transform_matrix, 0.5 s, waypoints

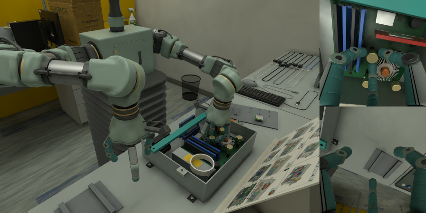R 496 -302 185, 0 0 -100, 1 -100 0, 87, tips 0 -52 147, 45 26 147, -45 26 147. L 514 62 64, -10 -1 -99, -66 75 6, 25, tips 0 20 146, 18 -11 147, -17 -10 146. Base. Camera 840 -520 587, -63 59 -51, 69 72 -2
right matrix: 1.000 0.012 -0.002 0.496 0.012 -1.000 0.004 -0.302 -0.002 -0.004 -1.000 0.185; gripper: 0.087; thumb: 0.000 -0.052 0.147; index: 0.045 0.026 0.147; middle: -0.045 0.026 0.147
left matrix: -0.748 -0.655 -0.105 0.514 -0.658 0.753 -0.006 0.062 0.083 0.065 -0.994 0.064; gripper: 0.025; thumb: 0.000 0.020 0.146; index: 0.018 -0.011 0.147; middle: -0.017 -0.010 0.146
base: 0.000 0.000 0.000

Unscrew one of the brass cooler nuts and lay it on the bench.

right matrix: 1.000 0.013 -0.002 0.496 0.013 -1.000 0.003 -0.302 -0.002 -0.003 -1.000 0.185; gripper: 0.088; index: 0.045 0.026 0.146; middle: -0.046 0.027 0.147
left matrix: -0.930 0.352 -0.102 0.514 0.355 0.935 -0.004 0.063 0.094 -0.040 -0.995 0.073; gripper: 0.026; thumb: 0.000 0.020 0.147; index: 0.019 -0.011 0.147; middle: -0.018 -0.011 0.146
